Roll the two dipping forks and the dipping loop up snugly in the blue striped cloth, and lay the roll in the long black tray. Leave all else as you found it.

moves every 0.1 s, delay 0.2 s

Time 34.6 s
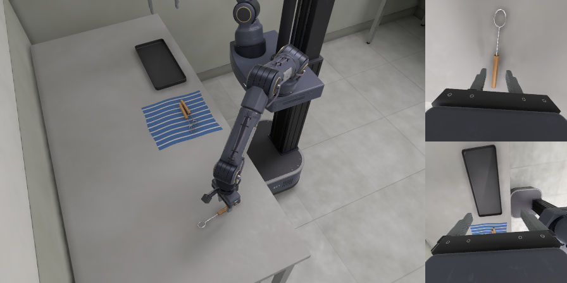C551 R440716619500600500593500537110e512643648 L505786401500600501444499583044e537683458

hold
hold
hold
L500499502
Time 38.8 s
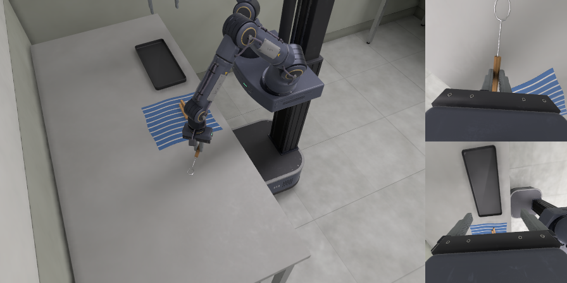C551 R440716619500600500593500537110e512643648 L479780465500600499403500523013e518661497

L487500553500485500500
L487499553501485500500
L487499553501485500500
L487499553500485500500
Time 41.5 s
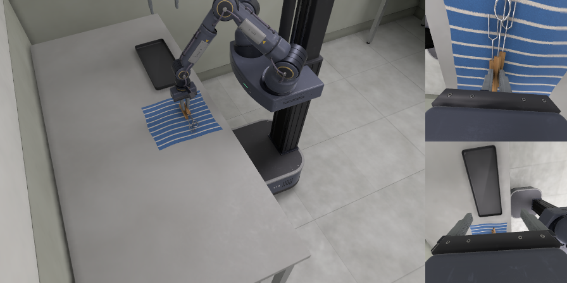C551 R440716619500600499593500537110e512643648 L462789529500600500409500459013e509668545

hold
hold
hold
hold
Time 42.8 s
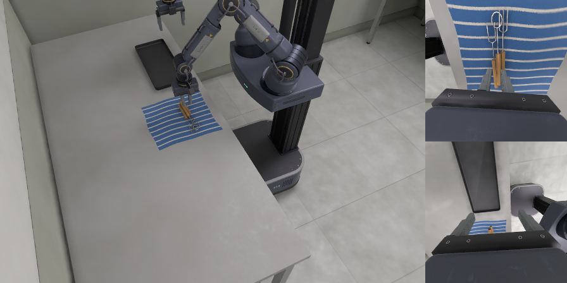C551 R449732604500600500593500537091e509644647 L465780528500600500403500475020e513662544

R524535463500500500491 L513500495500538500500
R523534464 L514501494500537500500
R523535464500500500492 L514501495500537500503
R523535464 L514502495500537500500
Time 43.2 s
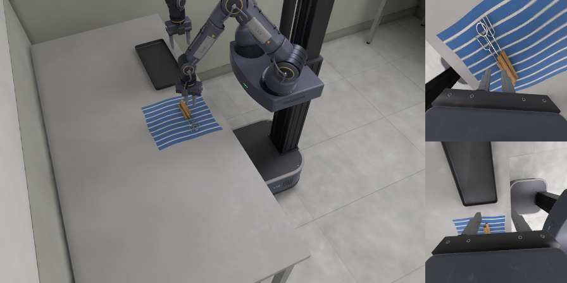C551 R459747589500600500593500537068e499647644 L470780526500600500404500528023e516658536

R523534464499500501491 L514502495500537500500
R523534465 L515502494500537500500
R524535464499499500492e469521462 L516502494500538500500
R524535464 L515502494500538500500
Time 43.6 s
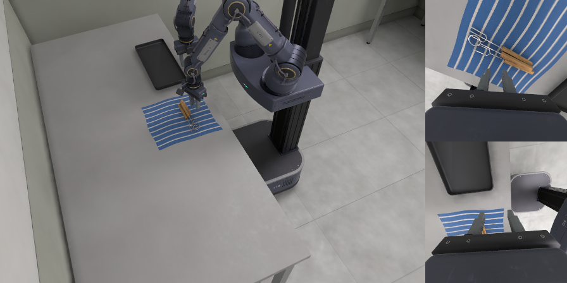C551 R466760575500600500593500537051e485653634 L474780524500600500427500569026e517656527

R523534465500500500491 L514502495500537500503
R522534465 L514502495500536500500
R521532467 L515502495499536500505
R514520479 L515502495500537500500
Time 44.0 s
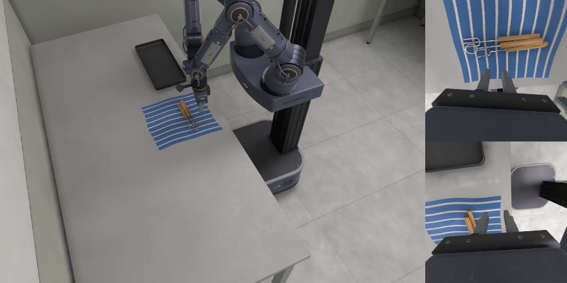C551 R477777558500600500592500538034e473662615 L481782522500600500482500598027e519654519

R506507492 L516502495500538500500
R501499500 L515502495500537500500
L514502496500537500500
L515502495500538500500
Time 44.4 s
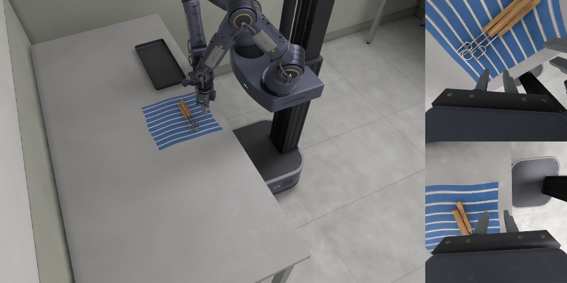C551 R482785551500600500593500538034e470668602 L487783519500600500536500593031e521654511

L515502495500537500503
L515502495499537500500
L514502496499534500500
L509501498500522500500
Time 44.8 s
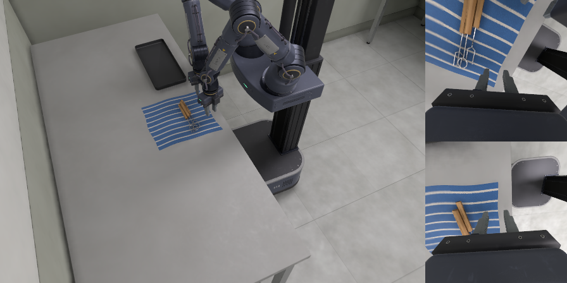C551 R482784551500600500592500538034e471667602 L493784517500600500579500561031e523654504

hold
L501500500500501500500
hold
hold
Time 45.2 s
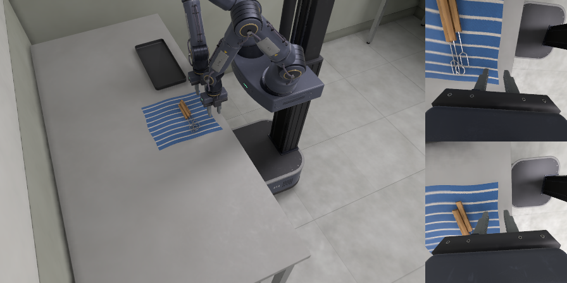C551 R482784551500600500592500538034e470667602 L496784516500600500593500538034e524654501

hold
hold
hold
L500499501
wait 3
R499514500 L500514501
R497527500 L499527501
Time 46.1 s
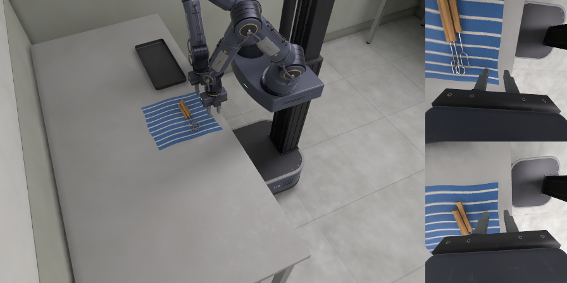C551 R482784551500600500592500538034e470667602 L496784516500600500593500538034e524654501

R497526500 L499526500
R499515500 L500515500
R501509501 L501509500
R502507501 L501507501
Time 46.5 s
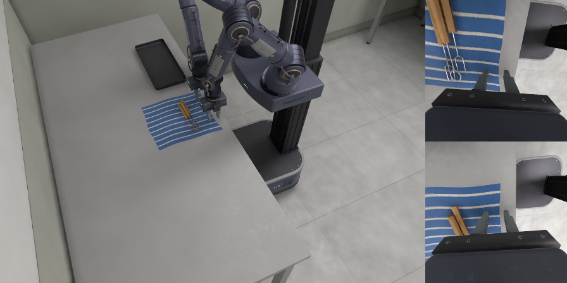C551 R480793551500600500592500538034e468673598 L495793516500600500593500538034e517660503

R501504500 L500505501
L501502500
hold
hold
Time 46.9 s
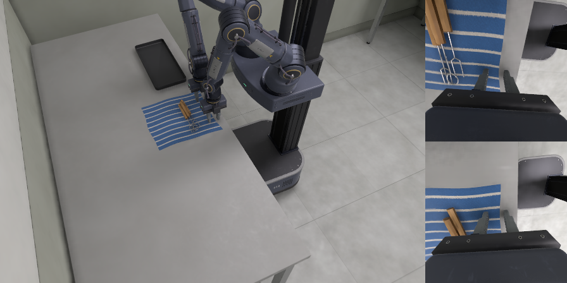C551 R481795551500600500593500538033e468674596 L495795516500600500593500538034e514662505

R499502500500500500492e496505503 L499502499500500500492
R497502499500500500483e495506503 L497502498500500500483
R495502499e496505502 L496502498
R495502498500500499476 L497502498500500499486
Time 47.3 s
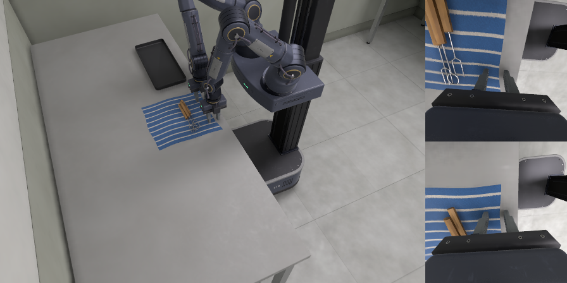C551 R480796551499600500593501538033e467674596 L495796516499600500593501538031e514662505

R497502499 L497502498
R498502499500500500495 L497502498500500499495
R497502499 L496502498500500499495
R497502499501500500495 L497502498
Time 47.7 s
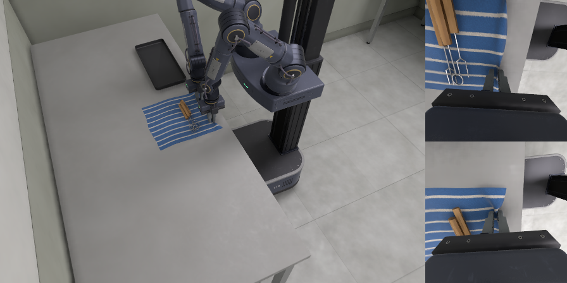C551 R478795550500600499593500538004e466675597 L493795515499600500593501538004e514662504

R497502500 L498502498
hold
hold
R500502501 L501502500
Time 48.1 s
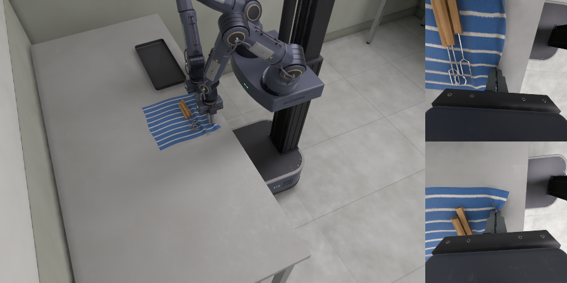C551 R477795549500600500593500538002e466676597 L491795515500600500593500538002e514663502

L501502500500500500500
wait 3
R495488499501500497500 L495489497501500498500
R489475496502500494500 L488477495502500495500
R484470493503500492500 L482471492503500493500
R481474492504500492500 L481474492504500491500
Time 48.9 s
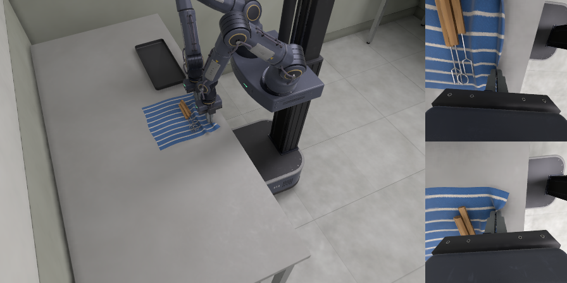C551 R475792549502600501593498538002e466676598 L489793514502600501593498538002e515663500

R477480491504500491500 L478480491504500490500
R475486490504500490500 L475485489504500490500
R473494489504500489500 L473493489505500489500
R473500488505500488500 L473499489505500488500
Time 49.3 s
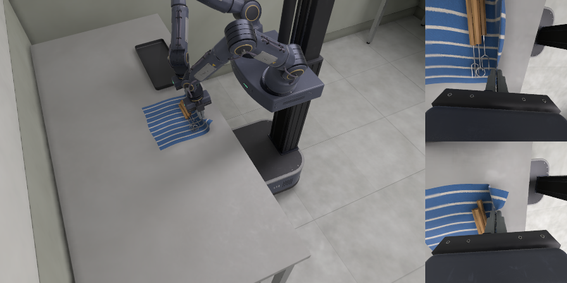C551 R466782545515599506591484537002e463677604 L480783510515599506591484537002e519664490

R474506490505500488500 L476506490505500488500
R478512491505500488500 L479512491505500488500
R485520494506500487500 L485520494506500486500
R492525497506500487500 L492525497505500486500
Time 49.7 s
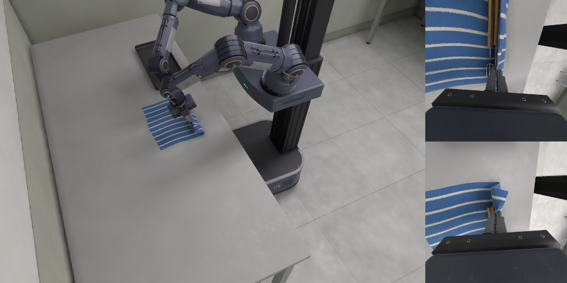C551 R454783540532594513587465536002e459689600 L469783506532594513587465535002e511676487

R497519499504500491500 L497518499503500491500
L500507500
hold
hold
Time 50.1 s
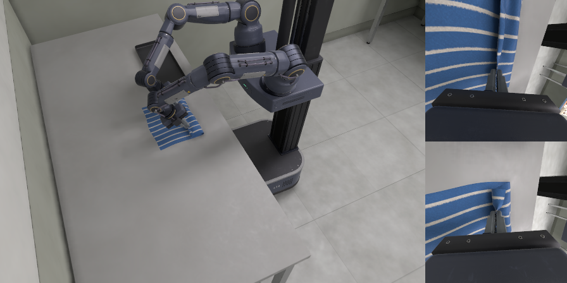C551 R451791539547586519580449533002e457706590 L465791504547586519580450533002e502694488

hold
hold
R500500501
hold
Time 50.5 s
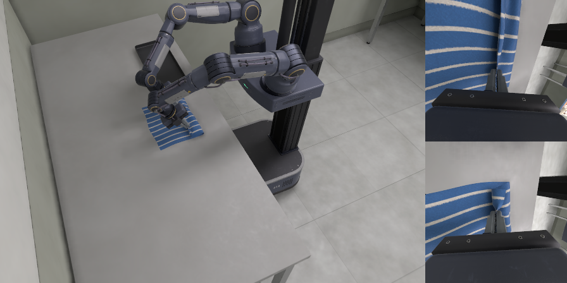C551 R451791539546587519580450533002e457706590 L466791504546587519580450533002e502694488

hold
L501499500
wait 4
R500499501500500500514 L501499501500500500514
hold
hold
hold
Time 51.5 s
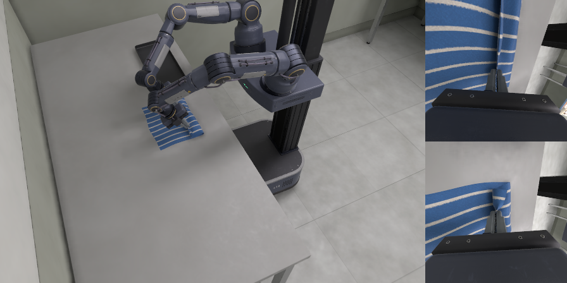C551 R451791539546587519580450533002e457706590 L466791504546587519580450533002e502694488

hold
hold
R499492499 L498493499
R494480497 L493480497
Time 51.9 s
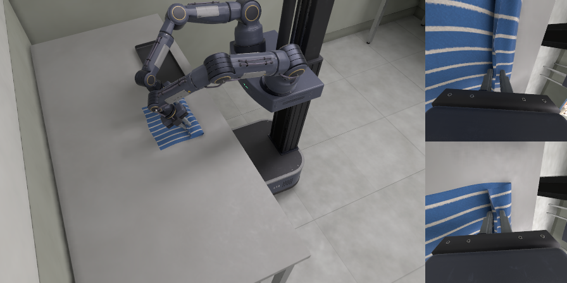C551 R451791539546587519580450533016e457706590 L466791504546587519580450533016e502694488

R484475493498500504504 L483475493499500504504
R472481488496500510500 L471481488496500510500
R460491483494500516511e504498493 L460491483493500516511
R451499480491500522500 L451499479491500521500
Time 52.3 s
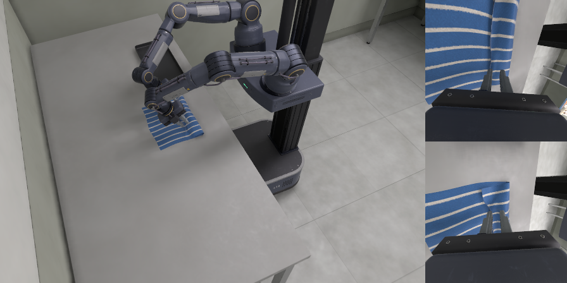C551 R449786538546587519580450533016e458704590 L463786503546587519581450533016e502691489

R447504479490500524510 L446503478490500524511
R444504477489500526500 L444504478489500526500
R456502481492500521500 L456503482492500521500
R477500491496500511500 L478501491496500511500
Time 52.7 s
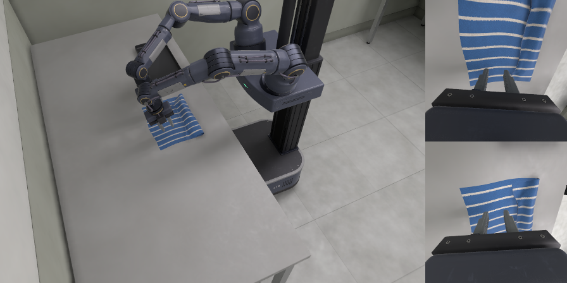C551 R428784529518598507591480537034e459702587 L442784495519598507591480537034e502690491

L495500497
hold
hold
hold
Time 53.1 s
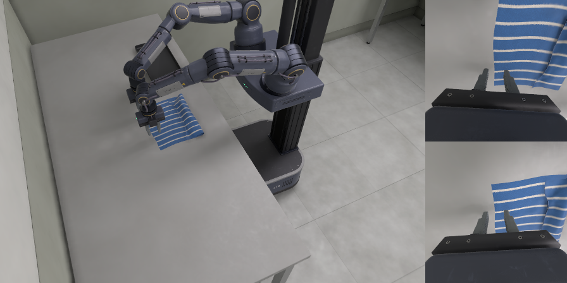C551 R416784524500600500593499538034e460702585 L430784490500600500593500538034e501691492

hold
R502500501
hold
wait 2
R503513501 L503513502
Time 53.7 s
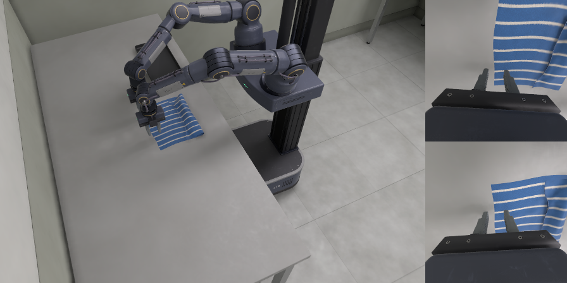C551 R416785524500600500593500538034e460702585 L430785490500600500593500538034e501691491

R504526502 L506526503
R504526502 L506526502
R502515501 L503516501
R502509501 L501509501
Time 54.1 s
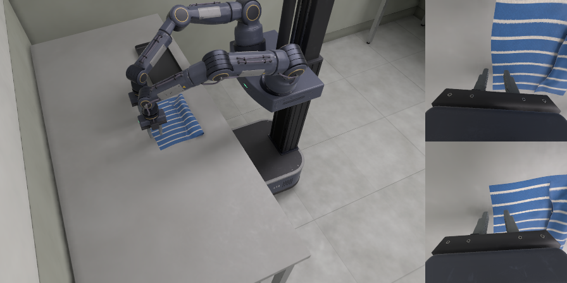C551 R417792525500600500593500538034e460705585 L432792490500600500593500538034e500693491

R501507501 L501507501
R501504501 L501504501
hold
hold
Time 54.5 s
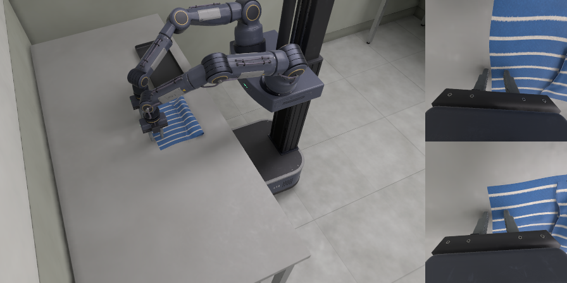C551 R417795525500600500593500538034e460707584 L432795490500600500593500538034e499696491

R501501501500500500497
hold
R502501501500500501491 L502501501500500500491
R503501502 L504501502
R505501502500500500484 L505501502500500500483
R505502503 L506501502
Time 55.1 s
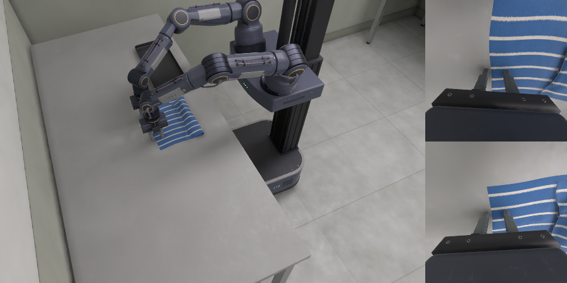C551 R417795525500600500593500538026e460707584 L432796490500600500593500538034e499697491

R505502503499500500491 L505501502499500501490
R506501503 L506501503499500501492
R506502503 L506501503500500500494
R506502503 L506502502
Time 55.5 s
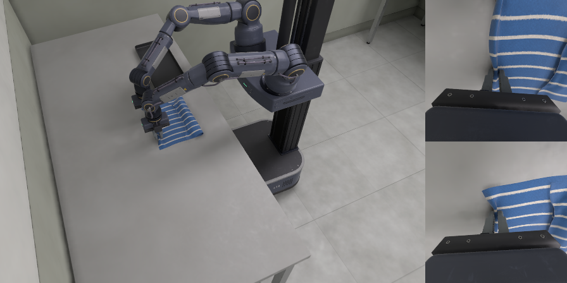C551 R419795526500600499593500538008e459706586 L434795491500600500593500538008e500695491

R506502503 L506502502
R505502502 L505502502
hold
hold
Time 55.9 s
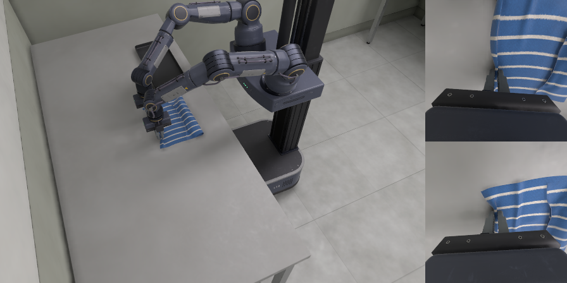C551 R420795526500600499593501538008e459704587 L435795492500600500593500538007e501693491

hold
hold
R509485504e500488507 L509485504
R516469507e501473514 L516469507500500500500
R520458509500500502500e503464518 L520459508
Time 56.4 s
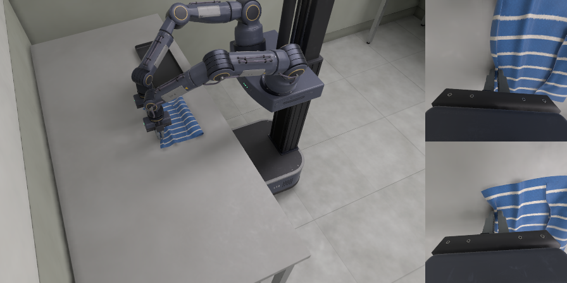C551 R421795527500600500593500538008e459704587 L436795492500600500593500538007e501693491

R523462510 L523463509499500501500
R525465510500500501500 L525467510
R528469511 L527470512500500501500
R531473513499500501500 L530473513500500501500
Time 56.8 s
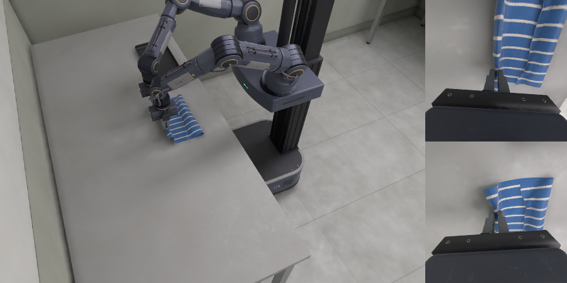C551 R429780530498600500593502538008e460690594 L444780495498600499593502538007e508678490

R534477514 L532477514500500501500
R536482515500500501500 L535482514499500501500
R537486515500500501500 L536487515499500501500
R538492516499500501500 L537492516500500501500
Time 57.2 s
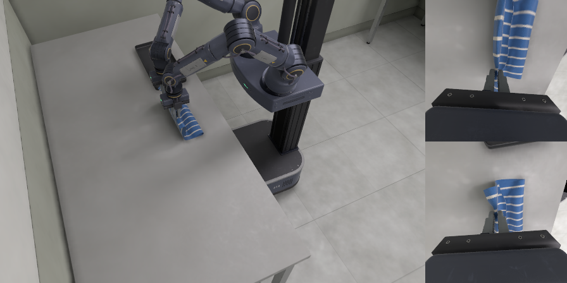C551 R443769535496600498593504538008e465676602 L457770501497600499592504538007e519664491

R538499516499500501500 L537499515500500501500
R538507516500500501500e508488507 L537507515499500501500
R537513516500500501500 L537513515499500502500
R533519515499500501500 L533518514
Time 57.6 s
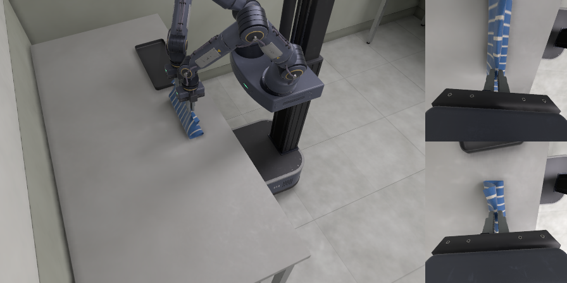C551 R459767542494600497592507538008e471665607 L473768507494600498592506538007e528654493

R530523513499500501500 L530522513500500501500
R528530511500500501500 L526529512500500501500
R523533509500500501500 L522533509499500501500
R521537509499499501500 L521537508499500501500
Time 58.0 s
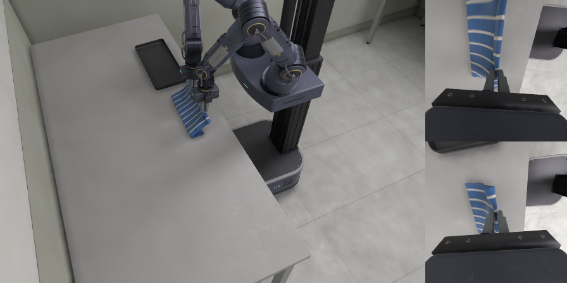C551 R472776548492600496592509537008e474662606 L486776513492600497592509538007e530651498

R519535508499500502500 L519534508
R512522505500500501500 L512521506500500501500
hold
R501500501
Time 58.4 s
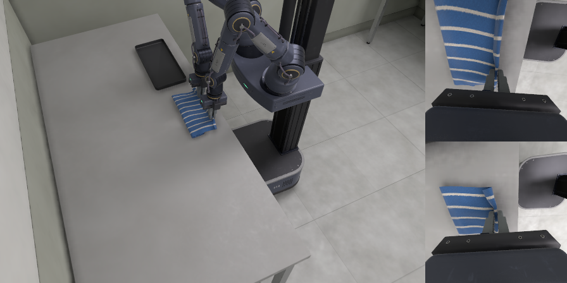C551 R480791551490599496592511538008e473666595 L494791516491600496592510538007e519656509

hold
hold
hold
R501499500500500500508 L501500500500500500509
hold
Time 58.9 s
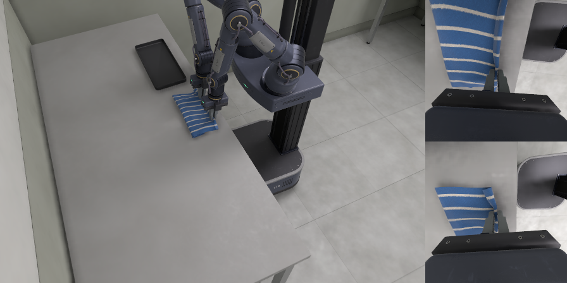C551 R481791551490599496592510538008e473667593 L494791516490599496592510538007e517657513

hold
hold
hold
hold
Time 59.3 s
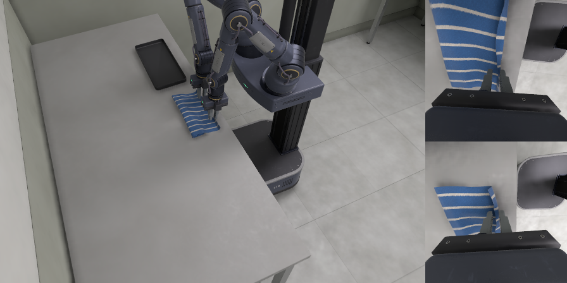C551 R481791551491599496592510538016e473667594 L494791516490599496592510538016e517657512

R501497500 L501497500
R501485500 L502485500
R501474499500500500516 L503473499500500500506
R494474491500500499500 L503469490
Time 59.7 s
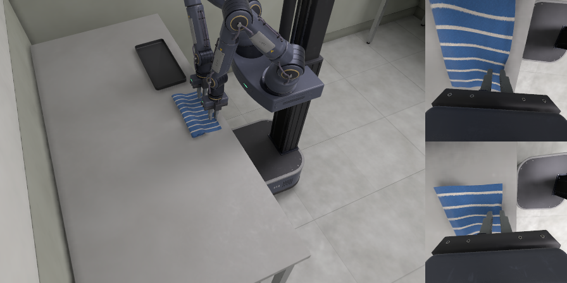C551 R481790551491599496592510538016e474667594 L494790516491599496592510538016e517657512

R485482481501500498540e491506510 L501472478500500498515
R474491469502500496537 L499476464501500497500
R469499463502500495540 L499480455502500497519
R468503461502500495531 L500480451502500496500
